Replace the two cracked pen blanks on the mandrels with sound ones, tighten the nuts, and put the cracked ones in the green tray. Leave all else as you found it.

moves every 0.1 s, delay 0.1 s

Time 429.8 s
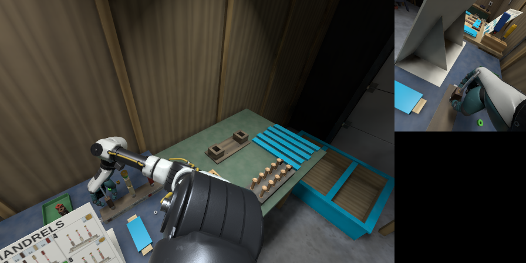C540 R413666336516597480421500438018t515523624i516569625m506543572r490540563l479538557e492616324 E421540

R501453499m500500501r500500502
R500453499m500500501l500501501
R501453499
R500458500500503500500
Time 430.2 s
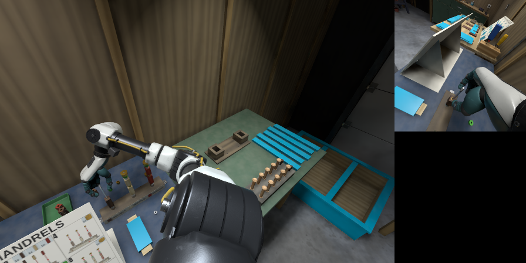C540 R413648337516597480421500438018t515523624i516569625m506543574r490540565l478538559e495609331 E421540

R500468503500508500500l501500500
R499484508499513500500
R498502515499518500500
R496519520500520500500
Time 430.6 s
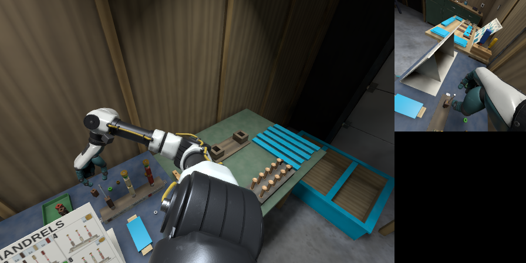C540 R413636338514597479416500446018t515523624i516569625m506543574r490540566l479539560e499602336 E421540

R495529523500521500500
R494535524500521501500
R494538525500521501500
R495539526501521500500
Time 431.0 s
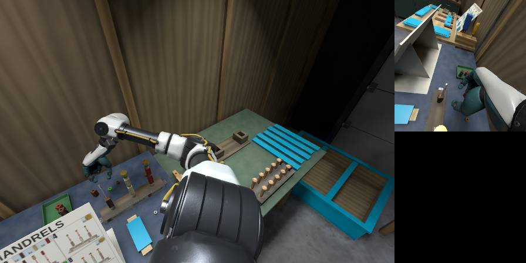C540 R411646347507596475404500472018t515523624i516569625m506543574r490540566l479539560e503603336 E421540

R495539526501521500500
R494539526501520500500
R494540526501520500500
R494540526501521500500
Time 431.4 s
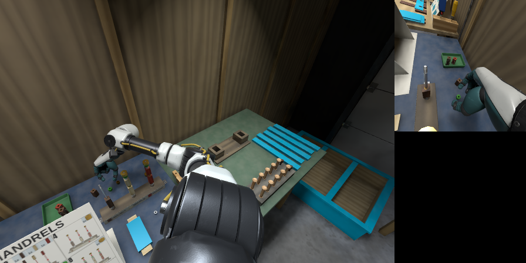C540 R409662358500596474400500500018t515523624i516569625m506543574r490540566l479539560e501610331 E421540

R494539525501521500500
R494536523501520500500
R495531520501517500500
R497522513501512500500
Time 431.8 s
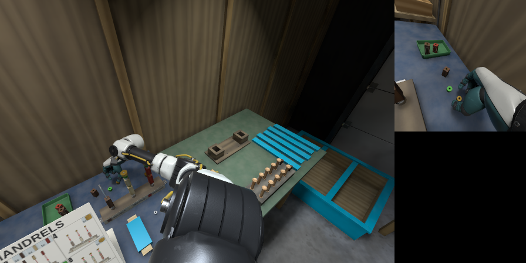C540 R406678368493596474404500527018t515523624i516569625m506543574r490540566l479539560e493615325 E421540

R499510506
hold
R501498499
hold
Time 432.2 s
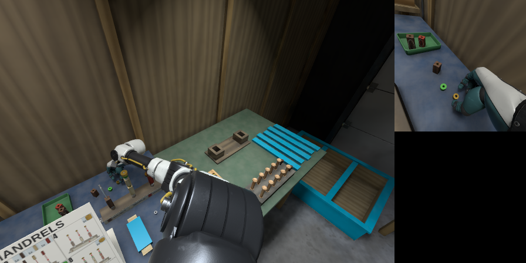C540 R405684372490597476407500537018t515523624i516569625m506543574r490540566l479539560e489616323 E421540

hold
R500502498
R501506498
R501508498
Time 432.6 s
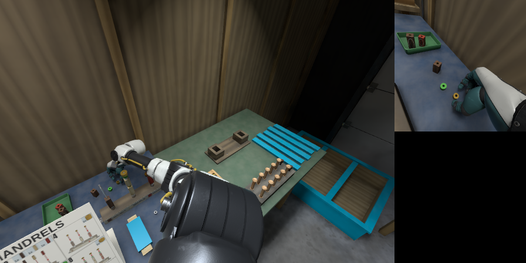C540 R405685372491597476407500537018t515523624i516569625m506543574r490540566l479539560e489616323 E421540

R500507498
R500504498
hold
R501498499
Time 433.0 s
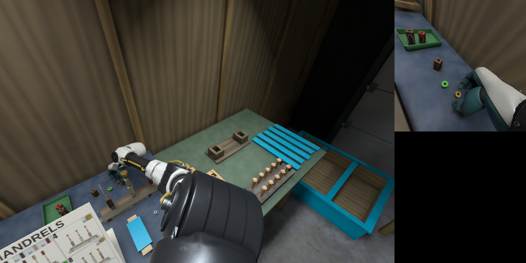C540 R405688372490597476407500537018t515523624i516569625m506543574r490540566l479539560e486617322 E421540

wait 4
R501498499
hold
hold
R501498499t500505500i500497500
hold
Rt500505500i500497500
Rt499505500i499497500
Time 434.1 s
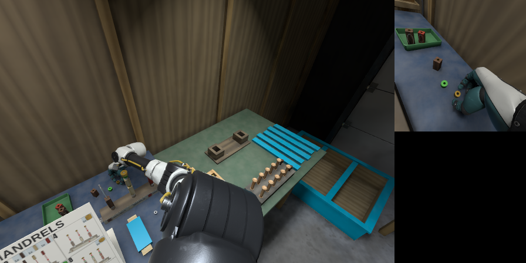C540 R405688373490597476407500537014t515527624i516568625m506543574r490540566l479539560e486616322 E421540

Ri499497500
Rt500504500i500496500
Rt500505500i500496500
Rt500505500i500496500
